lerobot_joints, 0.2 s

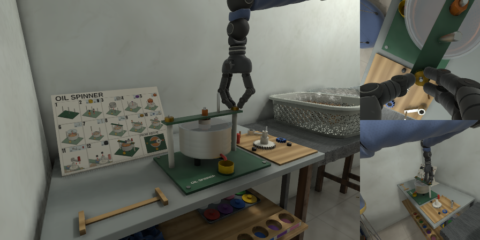R joints 102 43 -107 111 -78 4 157, 712 -225 206, 0 0 -100, 100 2 0, 13, tips 0 -20 176, 15 16 177, -15 17 177. Torso joints 748. Base. Camera 348 505 353, 65 -72 -25, -75 -66 -4
{"j1.pos": 101.5, "j2.pos": 42.5, "j3.pos": -107.1, "j4.pos": 111.2, "j5.pos": -78.2, "j6.pos": 4.3, "j7.pos": 156.7, "grip.pos": 9, "thumb_x.pos": 0.0, "thumb_y.pos": -19.6, "thumb_z.pos": 175.6, "index_x.pos": 15.2, "index_y.pos": 15.7, "index_z.pos": 177.2, "middle_x.pos": -15.2, "middle_y.pos": 17.1, "middle_z.pos": 177.4, "t1.pos": 748.4, "forward.pos": 0.0, "left.pos": 0.0, "turn_left.pos": 0.0}

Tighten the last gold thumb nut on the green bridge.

{"j1.pos": 101.9, "j2.pos": 42.5, "j3.pos": -107.5, "j4.pos": 111.2, "j5.pos": -77.9, "j6.pos": 4.6, "j7.pos": 151.8, "grip.pos": 13, "thumb_x.pos": 0.0, "thumb_y.pos": -24.2, "thumb_z.pos": 175.7, "index_x.pos": 15.2, "index_y.pos": 20.2, "index_z.pos": 177.2, "middle_x.pos": -15.2, "middle_y.pos": 20.5, "middle_z.pos": 177.4, "t1.pos": 748.2, "forward.pos": 0.0, "left.pos": 0.0, "turn_left.pos": 0.0}
